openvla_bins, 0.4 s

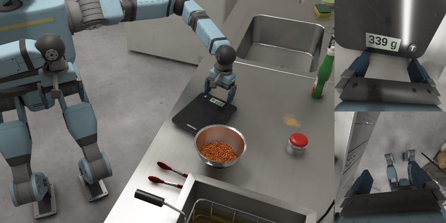R -310 -40 1092, 1 74 67, -92 26 -28, 94. L 208 -70 1476, -7 81 58, -78 -41 47, 94. Camera 956, -1 -74 -67

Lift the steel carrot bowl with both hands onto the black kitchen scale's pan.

128 128 128 128 128 128 255 100 142 112 128 122 123 255
